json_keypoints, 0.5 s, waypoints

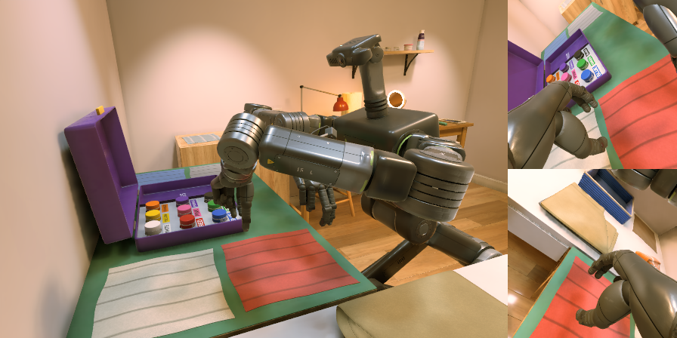R 395 194 113, 0 1 -100, 0 100 1, 62, tips 15 9 124, 24 85 125, 7 86 125, -10 41 66, -21 39 59. L 581 194 137, 0 0 -100, 0 100 0, 51, tips 15 -14 124, 24 -79 125, 6 -79 125, -10 -40 66, -21 -39 59. Base. Camera 724 770 440, -28 -91 -31, -95 31 -4
{"right": {"points": [395.1, 193.1, 232.7, 395.0, 153.5, 112.3, 394.7, 235.3, 113.2], "thumb": [14.8, 8.6, 124.4], "index": [23.6, 85.2, 125.5], "middle": [6.7, 85.6, 125.4], "ring": [-9.9, 40.5, 66.2], "little": [-21.2, 39.0, 59.5]}, "left": {"points": [581.3, 193.7, 257.0, 580.8, 228.9, 137.0, 581.0, 158.1, 137.1], "thumb": [14.9, -13.6, 124.2], "index": [24.1, -79.3, 125.4], "middle": [6.4, -79.4, 125.2], "ring": [-9.9, -40.5, 66.2], "little": [-21.5, -39.0, 59.1]}, "base": [0.0, 0.0, 0.000]}

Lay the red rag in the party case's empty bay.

{"right": {"points": [393.4, 193.4, 135.7, 393.6, 154.8, 14.9, 393.3, 236.6, 16.5], "thumb": [14.8, 8.5, 124.4], "index": [23.5, 84.9, 125.4], "middle": [6.7, 85.8, 125.5], "ring": [-9.9, 40.6, 66.2], "little": [-21.4, 39.5, 59.1]}, "left": {"points": [582.0, 192.7, 135.3, 581.6, 232.5, 14.9, 581.9, 150.5, 15.7], "thumb": [14.9, -8.5, 124.2], "index": [24.1, -85.3, 125.4], "middle": [6.4, -85.4, 125.2], "little": [-21.3, -39.0, 59.2]}}
